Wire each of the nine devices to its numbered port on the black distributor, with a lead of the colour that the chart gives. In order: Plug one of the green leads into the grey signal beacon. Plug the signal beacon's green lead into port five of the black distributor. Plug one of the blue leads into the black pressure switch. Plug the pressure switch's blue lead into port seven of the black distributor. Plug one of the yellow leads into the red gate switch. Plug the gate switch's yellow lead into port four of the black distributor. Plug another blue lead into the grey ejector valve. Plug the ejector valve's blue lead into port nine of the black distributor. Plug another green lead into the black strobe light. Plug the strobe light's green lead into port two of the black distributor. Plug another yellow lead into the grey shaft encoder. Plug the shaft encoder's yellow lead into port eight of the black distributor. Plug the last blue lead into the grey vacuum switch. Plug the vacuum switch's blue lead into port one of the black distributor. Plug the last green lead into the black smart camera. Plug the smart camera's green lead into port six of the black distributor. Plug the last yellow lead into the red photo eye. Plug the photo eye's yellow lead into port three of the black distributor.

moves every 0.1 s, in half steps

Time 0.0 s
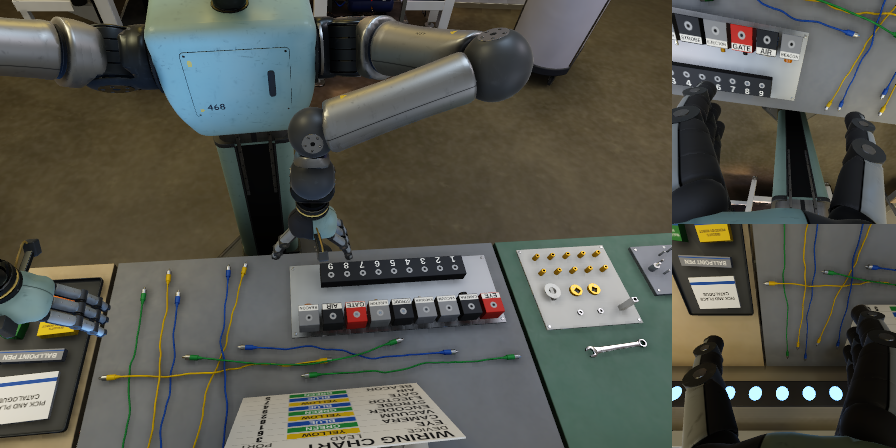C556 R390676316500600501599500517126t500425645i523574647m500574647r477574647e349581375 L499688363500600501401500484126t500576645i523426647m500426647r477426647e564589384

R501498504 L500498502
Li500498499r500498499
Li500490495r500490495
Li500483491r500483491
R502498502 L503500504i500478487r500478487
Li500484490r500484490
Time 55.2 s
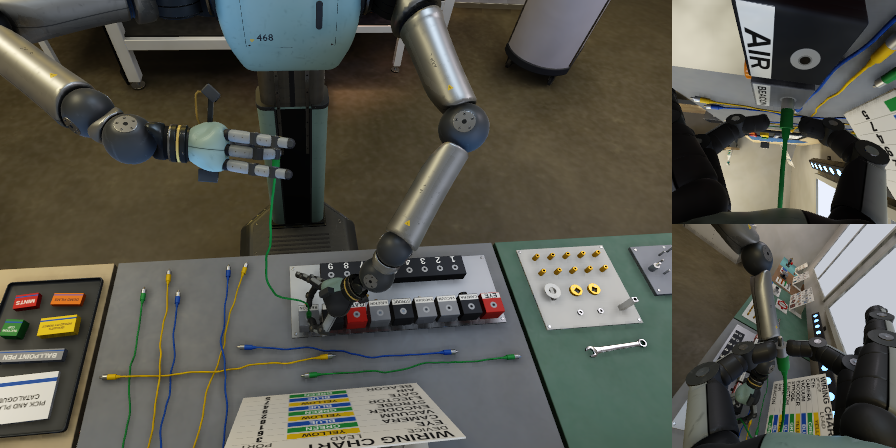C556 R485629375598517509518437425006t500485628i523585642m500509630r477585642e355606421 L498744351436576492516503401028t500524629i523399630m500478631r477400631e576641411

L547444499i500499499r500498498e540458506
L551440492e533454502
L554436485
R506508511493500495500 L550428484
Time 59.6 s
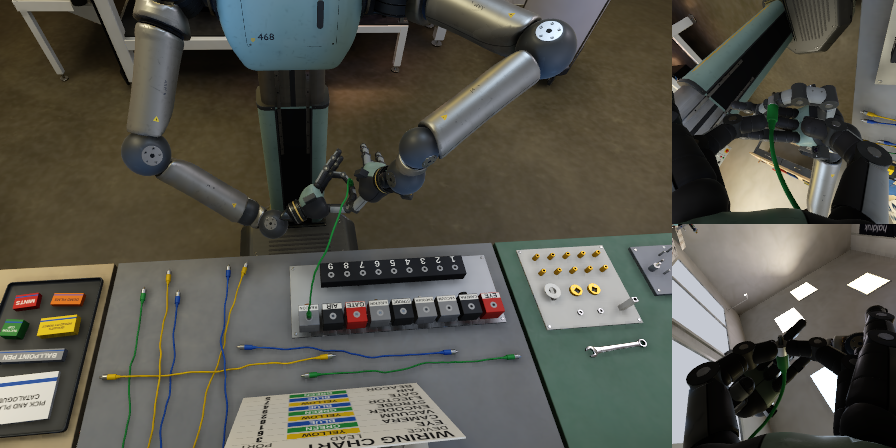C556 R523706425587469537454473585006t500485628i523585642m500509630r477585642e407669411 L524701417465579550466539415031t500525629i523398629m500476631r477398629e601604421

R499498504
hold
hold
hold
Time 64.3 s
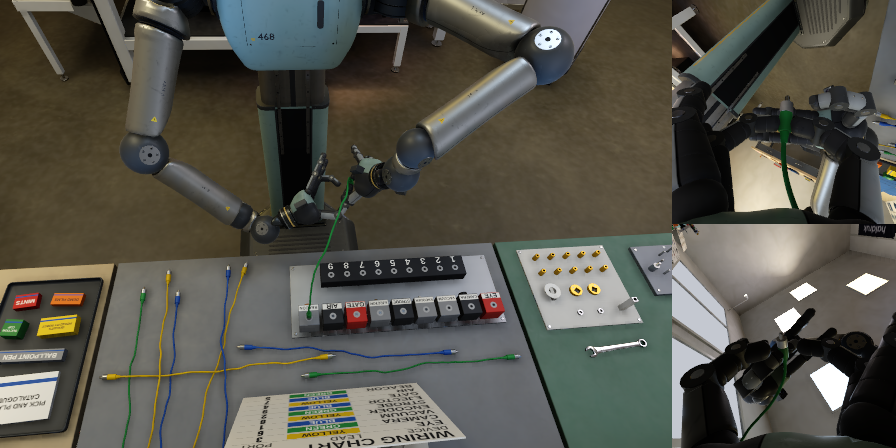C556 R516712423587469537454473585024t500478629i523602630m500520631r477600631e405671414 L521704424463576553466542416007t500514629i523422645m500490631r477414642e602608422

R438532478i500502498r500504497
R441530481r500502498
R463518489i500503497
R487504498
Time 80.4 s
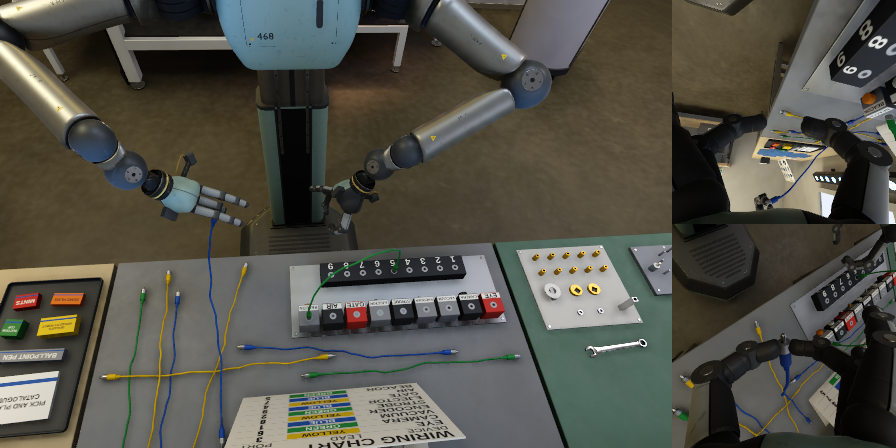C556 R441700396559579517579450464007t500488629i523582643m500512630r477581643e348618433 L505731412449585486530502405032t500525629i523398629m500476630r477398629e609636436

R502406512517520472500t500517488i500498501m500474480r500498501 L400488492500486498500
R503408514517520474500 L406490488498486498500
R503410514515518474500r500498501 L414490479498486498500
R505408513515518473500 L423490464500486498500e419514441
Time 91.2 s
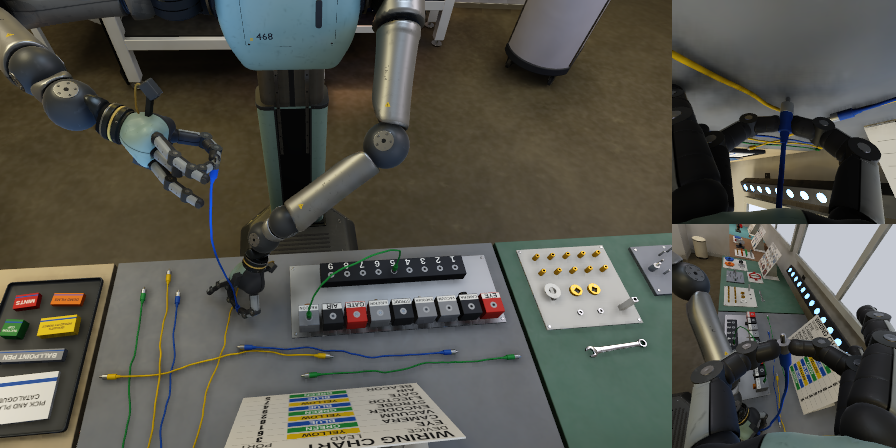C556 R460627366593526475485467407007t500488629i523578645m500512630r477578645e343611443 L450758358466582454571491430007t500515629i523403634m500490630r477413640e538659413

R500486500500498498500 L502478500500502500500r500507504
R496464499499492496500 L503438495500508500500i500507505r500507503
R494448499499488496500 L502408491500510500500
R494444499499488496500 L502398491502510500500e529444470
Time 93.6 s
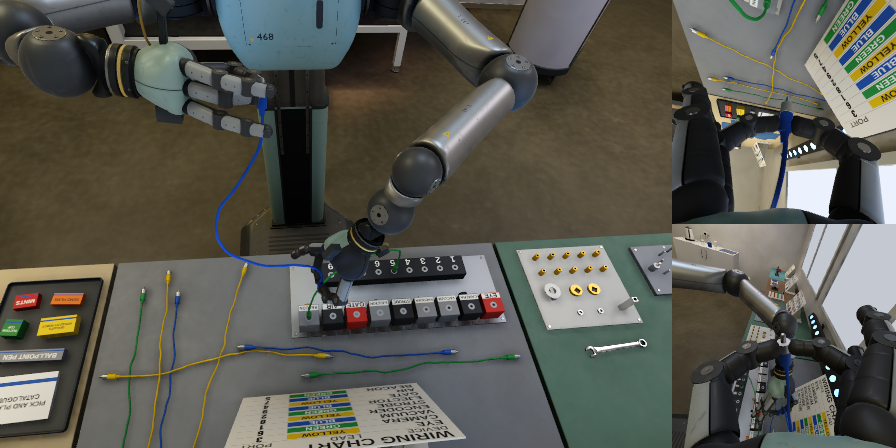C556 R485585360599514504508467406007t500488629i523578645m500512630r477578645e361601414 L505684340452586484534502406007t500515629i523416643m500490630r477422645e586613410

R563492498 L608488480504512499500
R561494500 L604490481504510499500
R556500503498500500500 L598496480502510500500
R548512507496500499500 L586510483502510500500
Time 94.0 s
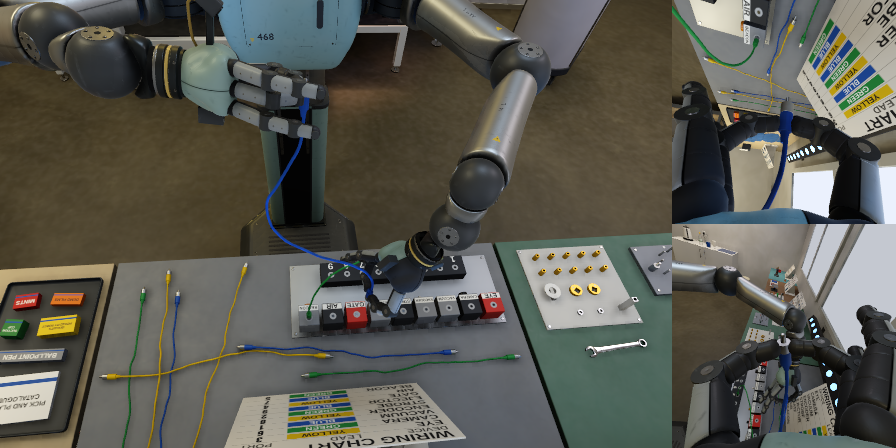C556 R498585360599514504509466406007t500488629i523578645m500512630r477578645e369599407 L528683335451586491525504403007t500515629i523416643m500490630r477422645e589609412

R535526511494498499500 L563532489502510500500
R522542518492498500500 L538554494502508498500
R511556524490498500500 L516574497502508498500
R502568528488496500500e489522506 L502590500500508500500
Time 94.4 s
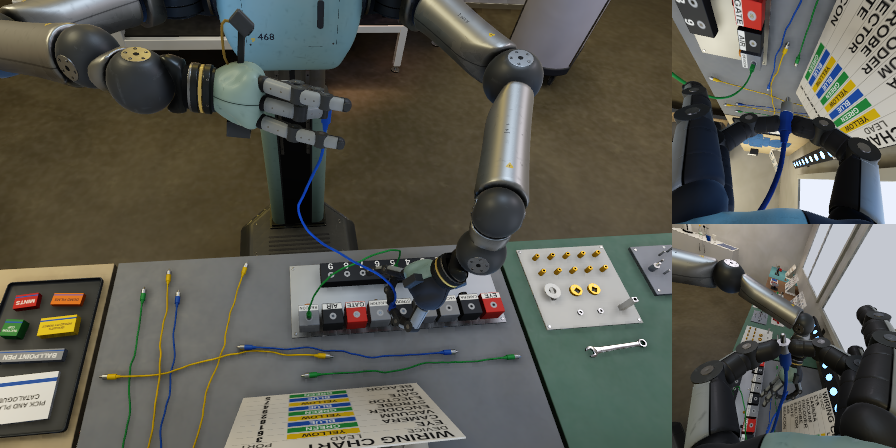C556 R504594363599514505510461409007t500488629i523578645m500512630r477578645e371603405 L538694333450587496518506402007t500515629i523416643m500490630r477422645e585613409

R498574531486496501500e484524509 L494596501498506500500
R497578533486496501500e486528511 L495600503500506498500
R497580535486494501500e490530510 L495598503500506498500
R497578533486494501500 L494596501498506500500
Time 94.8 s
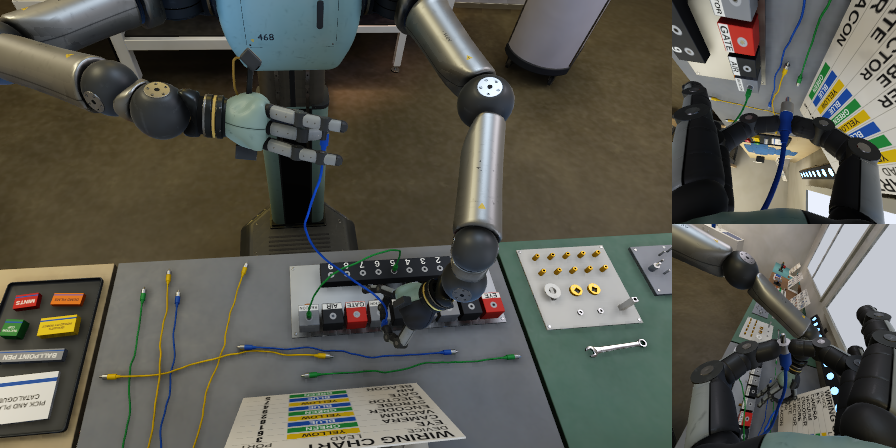C556 R504610369599515507513451414007t500488629i523578645m500512630r477578645e367608408 L537715332450587498513506401007t500515629i523416643m500490630r477422645e576624406

R496572531486496501500 L489588508498506500500
R493558526488498500500 L480566514498506498500
R487544525490498502500 L471546526500506498500
R482530522492496502500 L461526539500504500500
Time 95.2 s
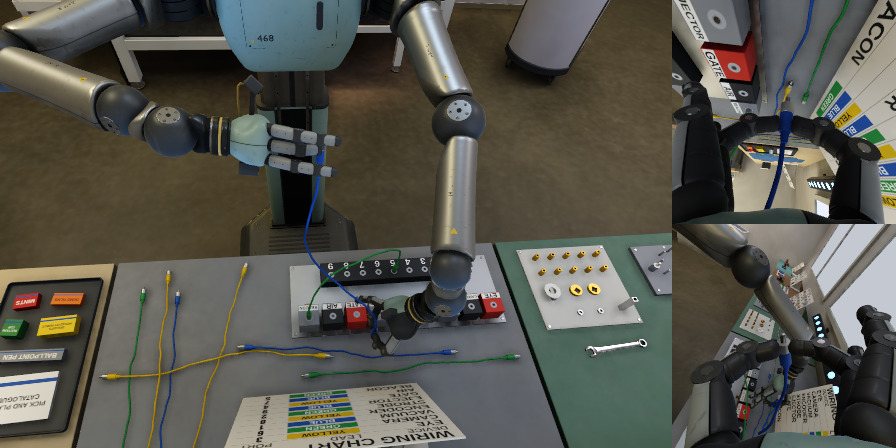C556 R502624374598516507515444419007t500488629i523578645m500512630r477578645e364614411 L533731335450587501508505400007t500515629i523416643m500490630r477422645e567633405

R481522516494496501500 L453510542500504500500
R481520516494498501500 L454506544500504500500
R481520516494498501500 L451504542500504500500
R478520515494498499500e487500515 L451506542500506500500
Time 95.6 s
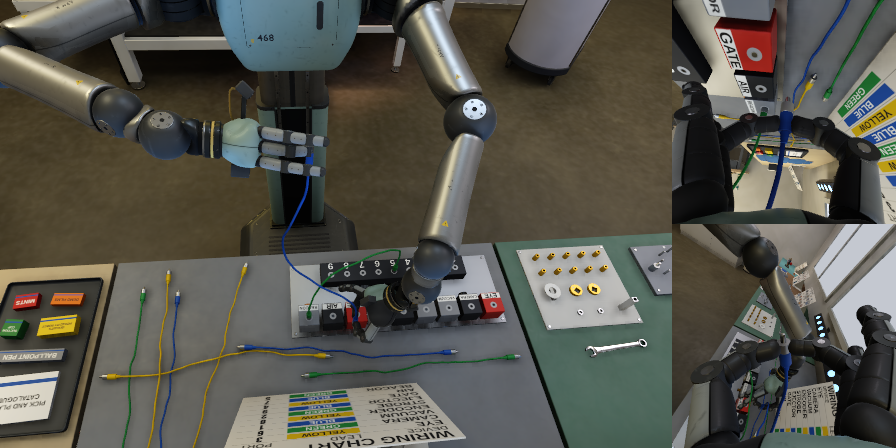C556 R497629378598517508517440422007t500488629i523578645m500512630r477578645e360615415 L523734344451587502505505400007t500515629i523416643m500490630r477422645e575635408

R479518517494498499500 L449506543500506500500
R479518517494498501500 L451506540500504500500
R484514513496498501500 L464506534500504500500
R493506507 L483500518
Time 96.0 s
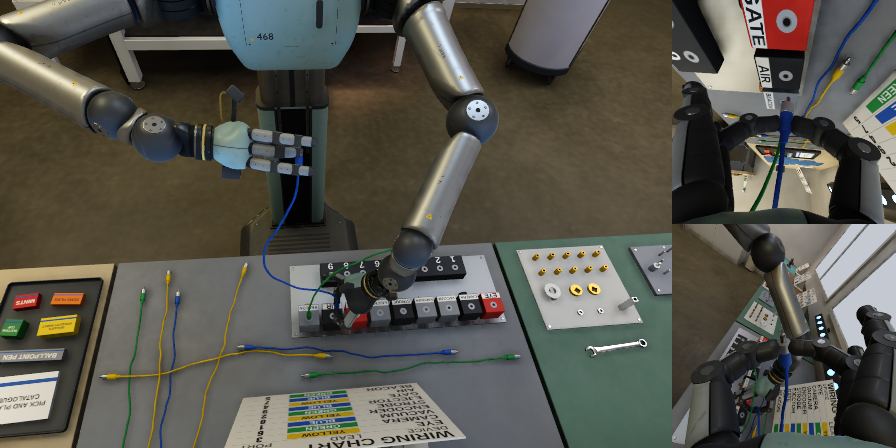C556 R493633380598517509518437424007t500488629i523578645m500512630r477578645e357615418 L512735352451587504501505400007t500515629i523416643m500490630r477422645e576637410

hold
hold
hold
hold
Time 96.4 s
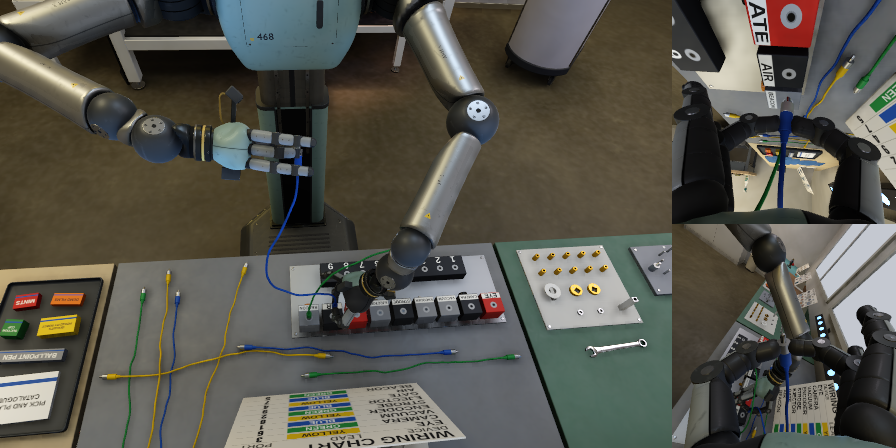C556 R493633380598517509518437424007t500488629i523578645m500512630r477578645e357615419 L512735352451587504501505400007t500515629i523416643m500490630r477422645e577637410

hold
hold
hold
L500502502
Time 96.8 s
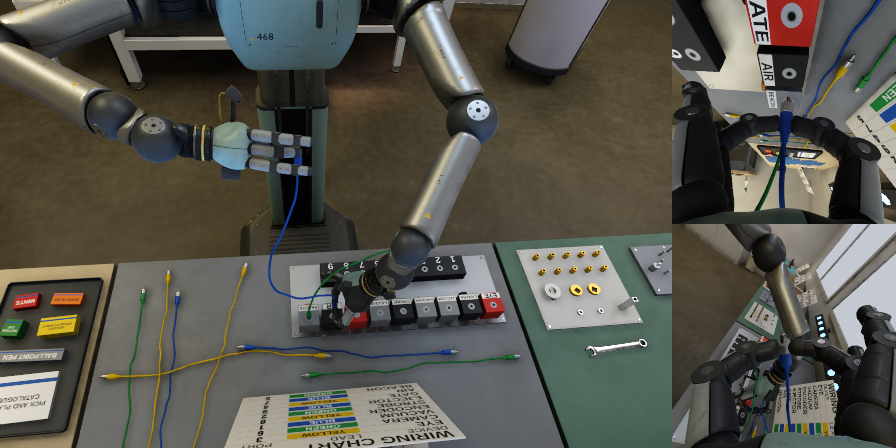C556 R493633380598517509518437424007t500488629i523578645m500512630r477578645e357615419 L512735352451587504501505400007t500515629i523416643m500490630r477422645e577637410

L501516504
L499530504500498500500
L499530504
L499524504
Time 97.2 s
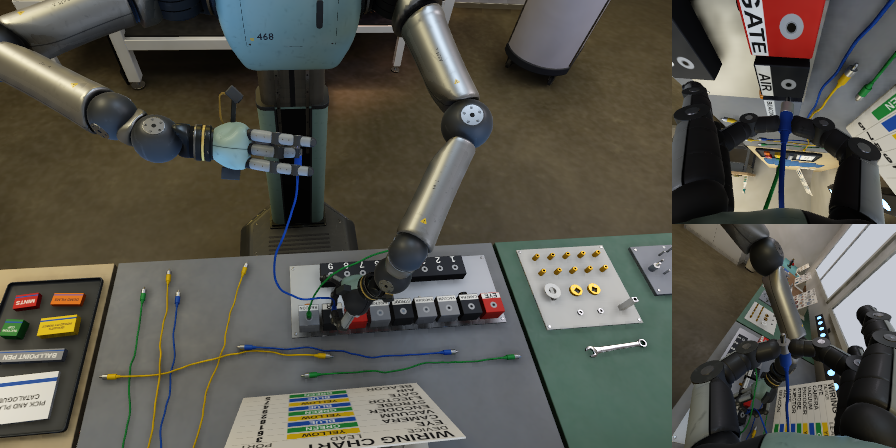C556 R493633380598517509518437424007t500488629i523578645m500512630r477578645e357615419 L512741352451587504502506400007t500515629i523416643m500490630r477422645e574640410

L500516502
L500512502
L501512504
L501510504
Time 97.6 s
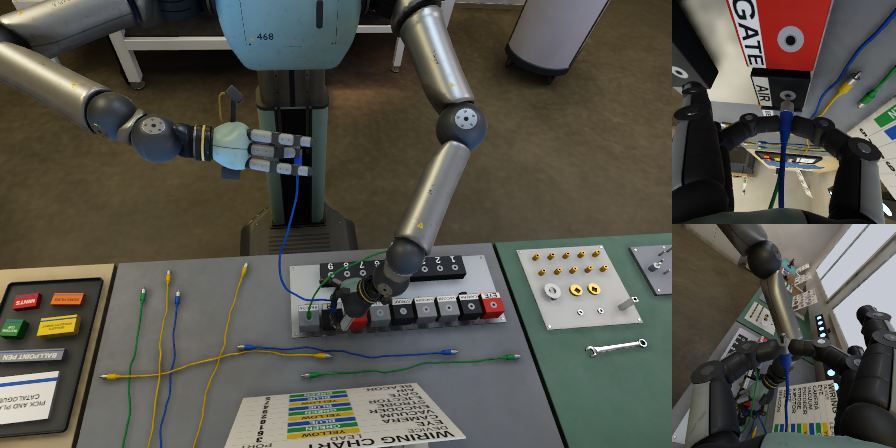C556 R493633380598517509518437424007t500488629i523578645m500512630r477578645e357615419 L511744352451587504502505400007t500515629i523416643m500490630r477422645e572641410

L503510504
L503512504
L503516504
L503520504
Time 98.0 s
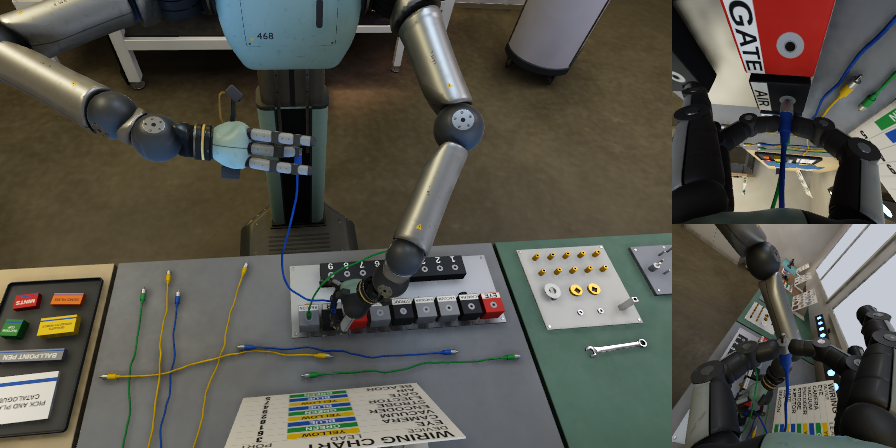C556 R492633381598517509518437425007t500488629i523578645m500512630r477578645e357615419 L511746352450587504502505400007t500514628i523416643m500490630r477422645e571642410

L505524505
L507526505
L505518505
hold
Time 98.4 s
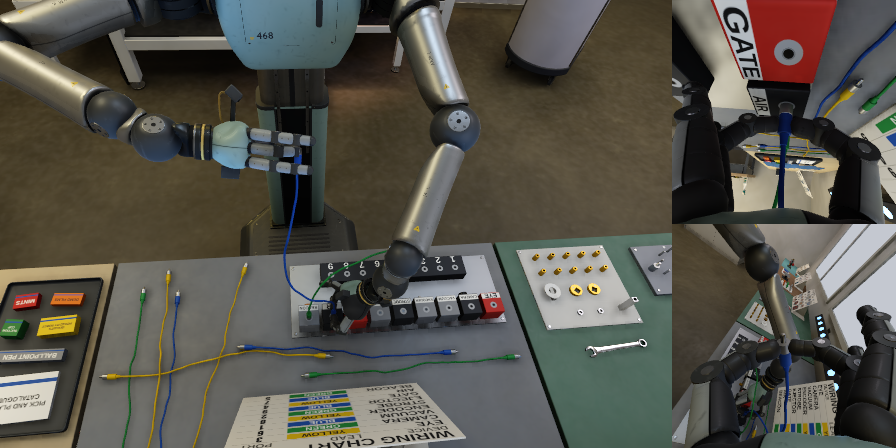C556 R492633381598517509518437425007t500488629i523578645m500512630r477578645e357615418 L511747352450587503502505400007t500514628i523416643m500489630r477422645e570643410

hold
L505514505
L503508504
L503502504
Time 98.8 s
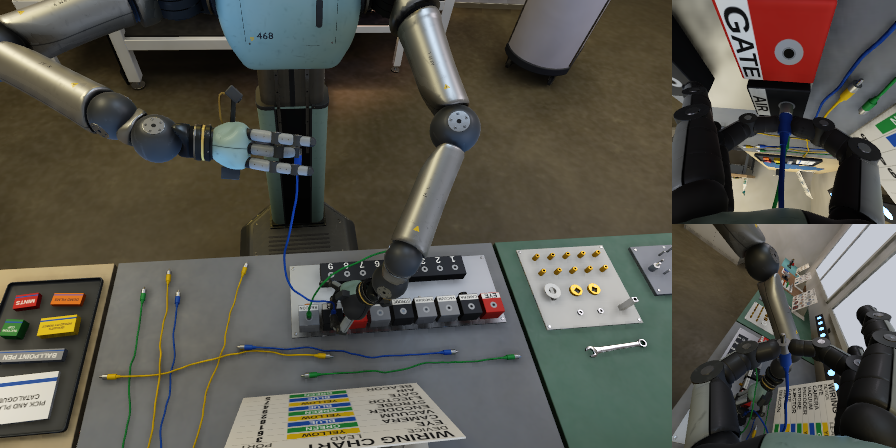C556 R492633381598517509518437424007t500488629i523578645m500512630r477578645e357615418 L511747352451587504502505400007t500514628i523416643m500489630r477422645e570643410

L500498502
L500498502
hold
hold
Lt500492495i500497499m500515491
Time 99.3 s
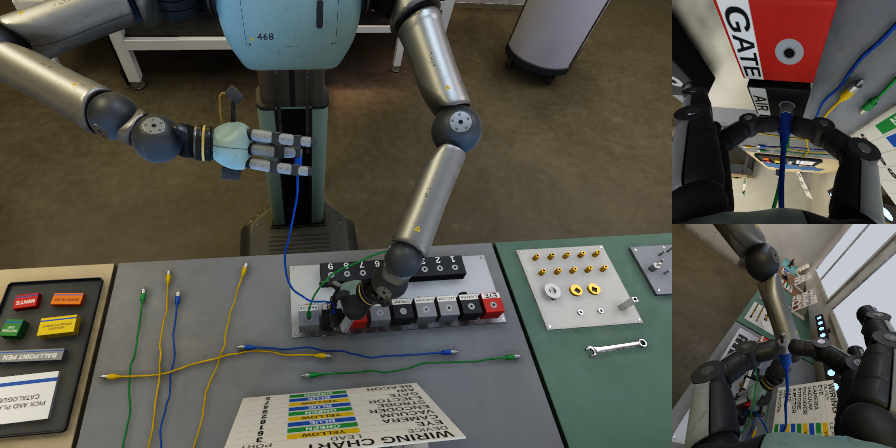C556 R493633380598517509518437424007t500488629i523578645m500512630r477578645e357615419 L511747352451587504502505400007t500514628i523416643m500490630r477422645e570643410

Lt500500499i500499500m500501500
Lt500501500m500500501
Lt500501500i500502501m500499500
Lt500501500
Lt500501500i500501500m500499500r500498499
L500498502t500505500i500496498m500494499r500494497
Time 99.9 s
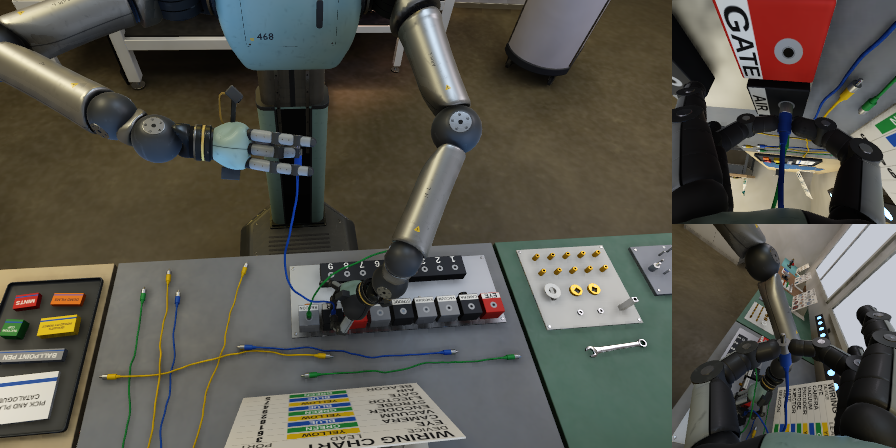C556 R493633380598517509518437424007t500488629i523578645m500512630r477578645e357615419 L511747352451587504502505400011t500516628i523417644m500488630r477422645e570643410

Rt500516490m500473477 Lt500509502i500488492m500491500r500486492
Lt500507501i500487491m500491500r500484490
Lt500503501m500496501r500487492
Li500491492m500499500r500489492
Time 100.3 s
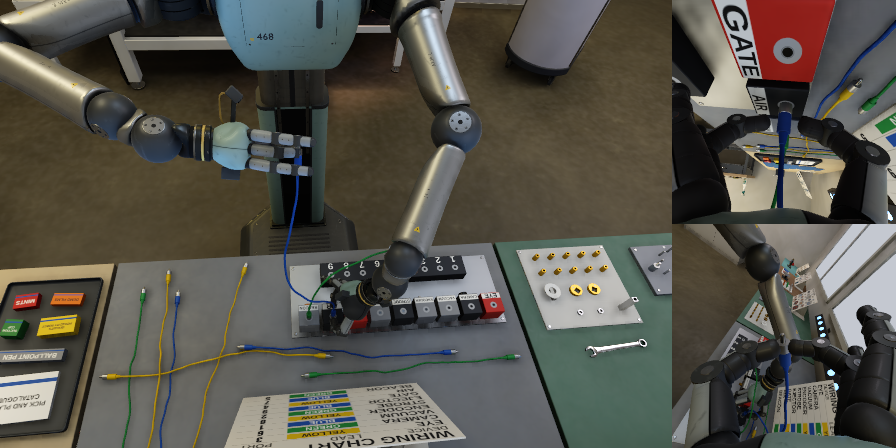C556 R493633380598517509518437424006t500487630i523578645m500511630r477578645e357615419 L511747352451587504502505400026t500523629i523406636m500479631r477408637e570643410

Lt500499500i500492494m500501500r500492494
L509486502t500502500m500498500r500493494
L521464502t500503500i500496497m500497500r500495496
L534450495
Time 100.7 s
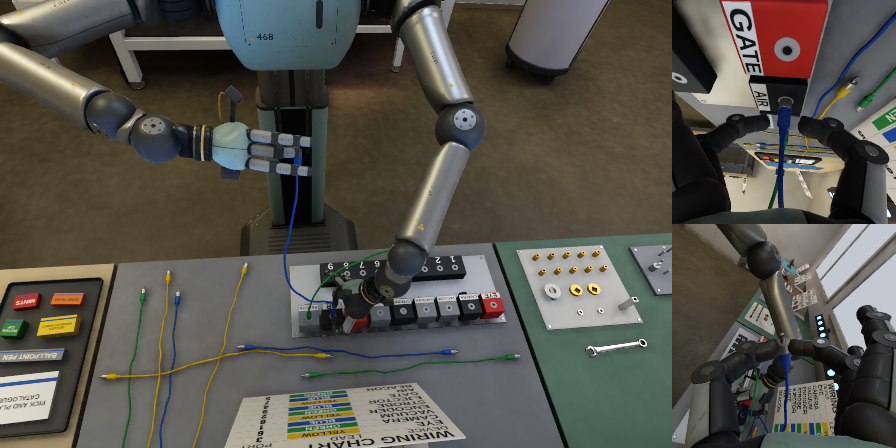C556 R492633380598517509518437424006t500487630i523578645m500511630r477578645e357615419 L513743352451587504502505400027t500523629i523398630m500478631r477399630e573641410

L540450486m500498500
L545456470
L552460457t500501500
R506506511491500498500 L555464450
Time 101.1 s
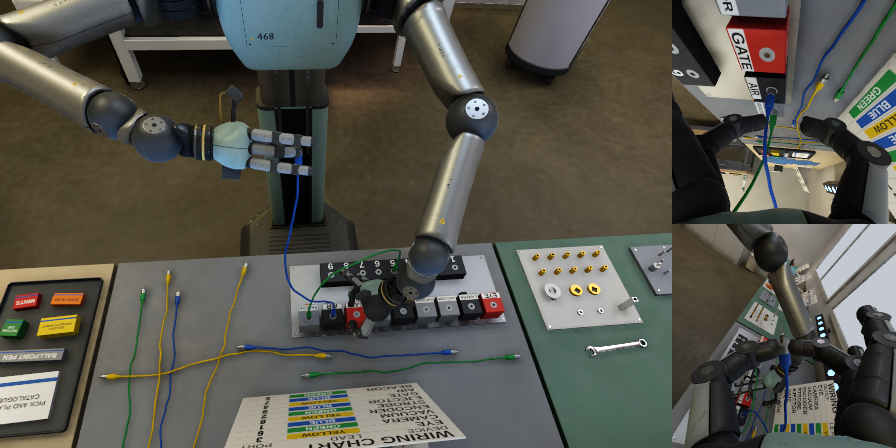C556 R493633381598517509518437424006t500487630i523578645m500511630r477578645e357615419 L523734345451587504502505400031t500525629i523397629m500476631r477397629e575634408

R520520527478500492500 L558466445
R529530541469500488500 L554456452e437476472
R531532543467500486500 L544440465e461470479
R533532544467500486500 L533422479e489460488
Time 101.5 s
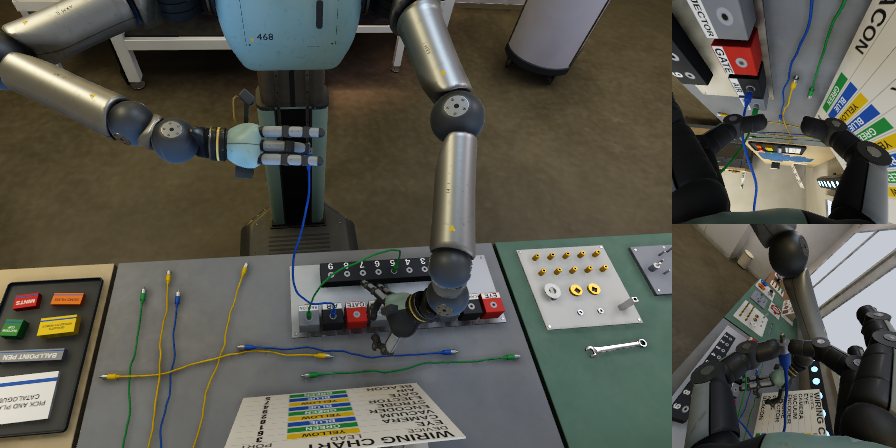C556 R498639387599511507513422439006t500487630i523578645m500511630r477578645e358620418 L535725334451587504502505400031t500525629i523397629m500476631r477397629e565628403

R533534544467500486500 L524408495e522448498
R533532542465500487500 L515400505
R533534542465500487500 L514398509
R533532540467500488500 L513402512
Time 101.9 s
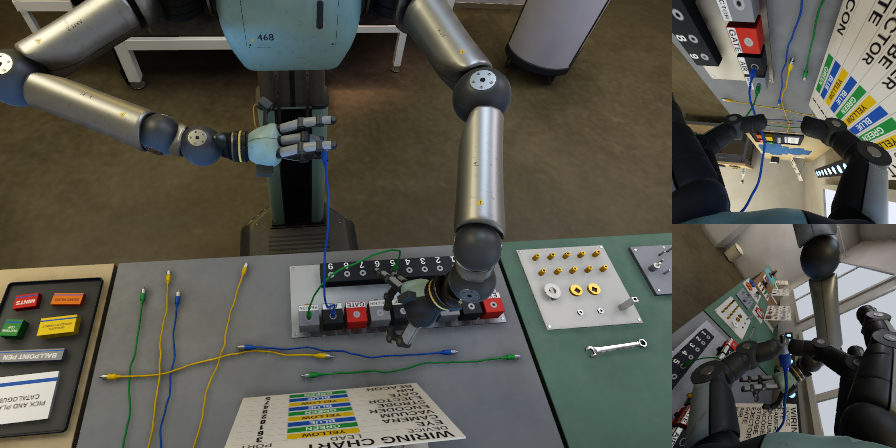C556 R505646396600502505504408461006t500487630i523578645m500511630r477578645e361628416 L539704333451587503502505400031t500525629i523397629m500476631r477397629e574616404

R531534541467500488500e529536484 L513406516
R531534541467500486500 L516416527504502501500
R533534540467500486500 L522434547506502501500
R533534540467500486500 L528458566506502501500e560472537
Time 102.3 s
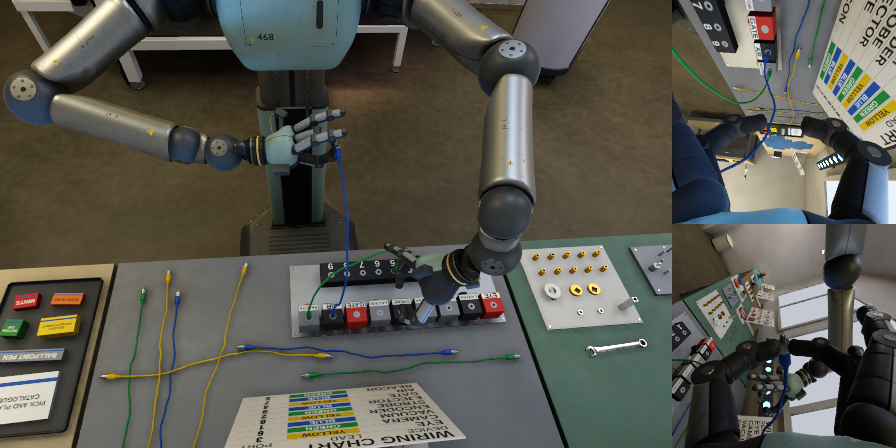C556 R512653404600493506494401485006t500487630i523578645m500511630r477578645e367637414 L542686338451587505502507400031t500525629i523397629m500476631r477397629e584605409

R533534540467500486500 L534474585508502500500e573476548
R532534538467500488500 L536486599512502500500e571488551
R530538537467500488500 L537492601513504502500e564484552
R529540533465500487500 L535494601513504502500e556480554
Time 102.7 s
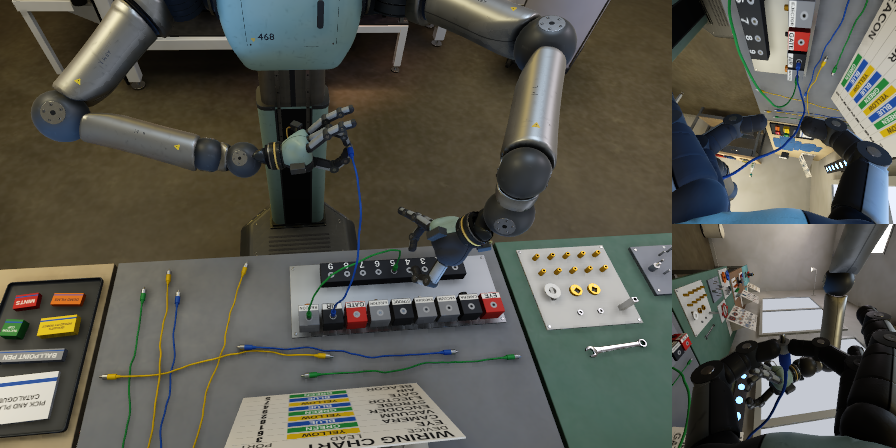C556 R519661412599486509485402510006t500487630i523578645m500511630r477578645e375647412 L550682358451586512500514401031t500525629i523397629m500476631r477397629e601601422

R528542529467502486500 L535492601512504500500
R528542525467500486500 L535492601512504500500e550490557
R525544523467500488500 L537492601512504500500e542482557
R525546522467500488500 L537494601512504500500
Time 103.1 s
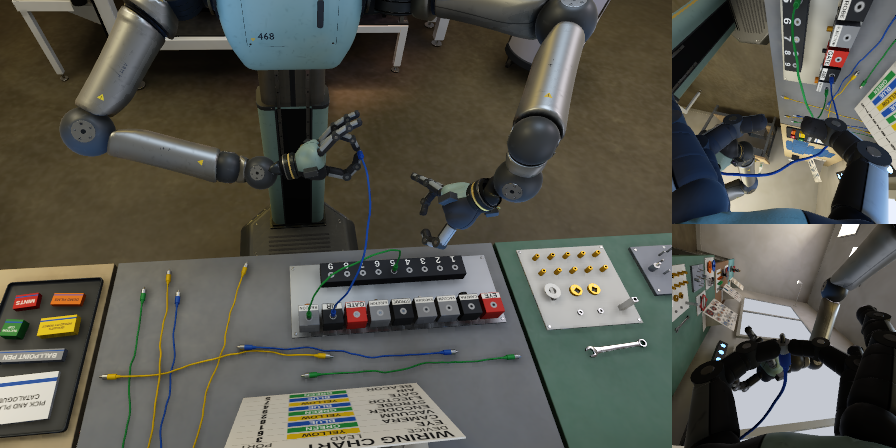C556 R525671418597478514475409534006t500487630i523578645m500511630r477578645e384655411 L558681380451585520498522402031t500525629i523397629m500476631r477397629e613598436

R525548522467500488500 L534494599512502500500
R526548517465500487500 L528500598512502500500e532494557
R526548515467500488500 L519508594510504500500e524496550
R524550516467500488500 L508518590510504500500e521508545
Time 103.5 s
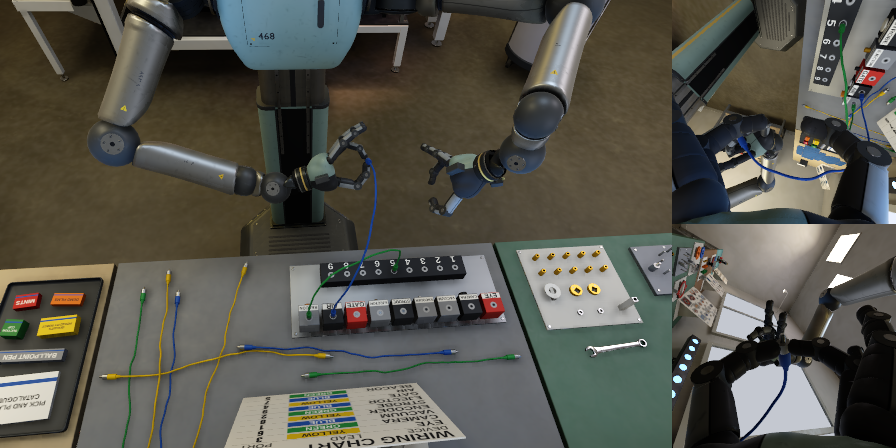C556 R531682422594473520467424556006t500487630i523578645m500511630r477578645e394662411 L565681401452583527497529404031t500525629i523397629m500476631r477397629e620597450

R524552516467500486500 L497530586512504500500
R522550516467500488500 L488542580512504500500
R522550516467500488500 L481550579512502500500
R517548513467500488500 L475550568510504500500
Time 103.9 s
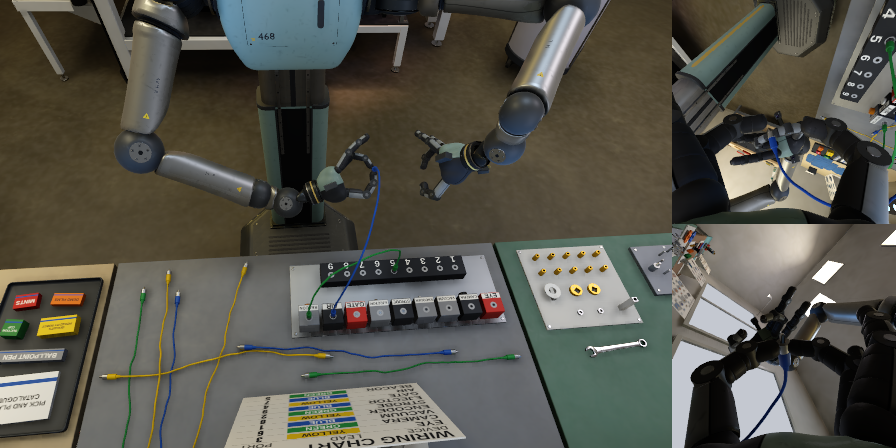C556 R536693425591470528460444572006t500487630i523578645m500511630r477578645e405668412 L563690419453581535494537407031t500525629i523397629m500476631r477397629e624603458

R512548510467500488500 L468544555508508498500
R505550505467500488500 L459534531506512499500
R500550502467500486500 L449522500502518500500
R498538500473500489500 L442514483500524500500
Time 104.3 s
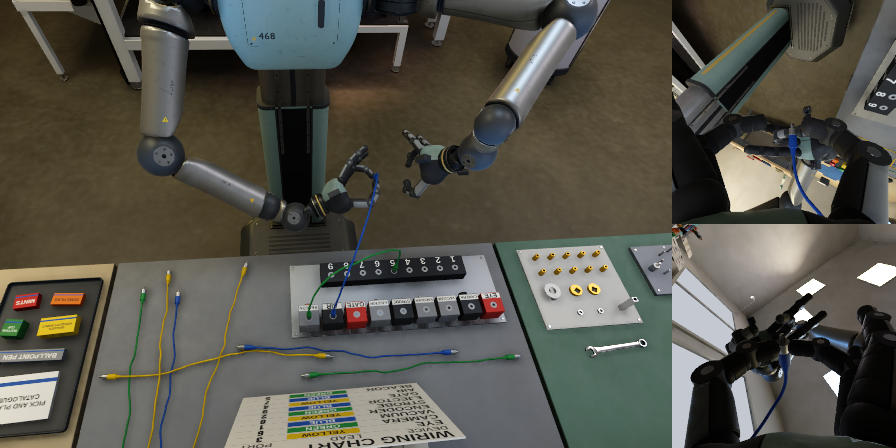C556 R538704426588469536455468583006t500487630i523578645m500511630r477578645e414672414 L555698426456579543486541410031t500525629i523397629m500476631r477397629e622605451

R498518502 L440510475500526500500
L440510475500524500500
L440510475500524500500
Rt500517489 L454508483500520500500
